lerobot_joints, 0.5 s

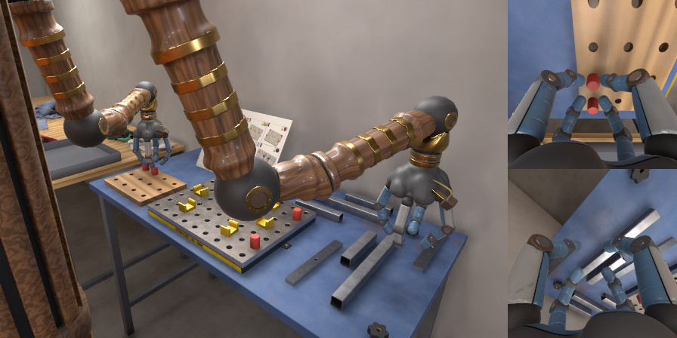R joints 36 13 -11 94 3 -108 -114, 574 -487 1005, 0 0 -100, 0 100 0, 59, tips 0 -40 179, 39 0 179, 0 40 179, -40 0 179. L joints -6 10 42 91 -6 -98 8, 525 504 929, 0 0 -100, -71 -71 0, 42, tips 0 31 179, 31 0 179, 0 -31 179, -30 0 179. Torso joints 652. Base. Camera -163 -663 1454, 69 61 -39, 67 -74 1
{"right_j1.pos": 35.7, "right_j2.pos": 13.5, "right_j3.pos": -10.9, "right_j4.pos": 94.4, "right_j5.pos": 2.7, "right_j6.pos": -107.6, "right_j7.pos": -114.3, "right_grip.pos": 30, "right_thumb_x.pos": 0.0, "right_thumb_y.pos": -39.5, "right_thumb_z.pos": 178.7, "right_index_x.pos": 39.5, "right_index_y.pos": 0.0, "right_index_z.pos": 179.0, "right_middle_x.pos": 0.1, "right_middle_y.pos": 39.5, "right_middle_z.pos": 178.9, "right_ring_x.pos": -39.5, "right_ring_y.pos": 0.0, "right_ring_z.pos": 178.9, "left_j1.pos": -5.6, "left_j2.pos": 9.7, "left_j3.pos": 42.2, "left_j4.pos": 91.3, "left_j5.pos": -6.3, "left_j6.pos": -98.2, "left_j7.pos": 8.0, "left_grip.pos": 21, "left_thumb_x.pos": 0.0, "left_thumb_y.pos": 31.1, "left_thumb_z.pos": 178.7, "left_index_x.pos": 30.8, "left_index_y.pos": -0.1, "left_index_z.pos": 179.1, "left_middle_x.pos": -0.1, "left_middle_y.pos": -30.5, "left_middle_z.pos": 179.1, "left_ring_x.pos": -30.0, "left_ring_y.pos": -0.3, "left_ring_z.pos": 179.0, "t1.pos": 651.9, "forward.pos": 0.0, "left.pos": 0.0, "turn_left.pos": 0.0}

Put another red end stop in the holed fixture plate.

{"right_j1.pos": 35.7, "right_j2.pos": 13.5, "right_j3.pos": -10.9, "right_j4.pos": 94.4, "right_j5.pos": 2.7, "right_j6.pos": -107.6, "right_j7.pos": -114.3, "right_grip.pos": 31, "right_thumb_x.pos": 0.0, "right_thumb_y.pos": -39.6, "right_thumb_z.pos": 178.7, "right_index_x.pos": 39.7, "right_index_y.pos": 0.0, "right_index_z.pos": 179.2, "right_middle_x.pos": 0.1, "right_middle_y.pos": 40.0, "right_middle_z.pos": 179.2, "right_ring_x.pos": -40.0, "right_ring_y.pos": 0.0, "right_ring_z.pos": 179.2, "left_j1.pos": -5.2, "left_j2.pos": 9.3, "left_j3.pos": 42.1, "left_j4.pos": 87.0, "left_j5.pos": -6.1, "left_j6.pos": -93.8, "left_j7.pos": 8.2, "left_grip.pos": 21, "left_thumb_x.pos": 0.0, "left_thumb_y.pos": 30.6, "left_thumb_z.pos": 178.3, "left_index_x.pos": 31.2, "left_index_y.pos": -0.1, "left_index_z.pos": 179.2, "left_middle_x.pos": -0.1, "left_middle_y.pos": -30.3, "left_middle_z.pos": 179.2, "left_ring_x.pos": -30.4, "left_ring_y.pos": -0.3, "left_ring_z.pos": 179.1, "t1.pos": 652.0, "forward.pos": 0.0, "left.pos": 0.0, "turn_left.pos": 0.0}
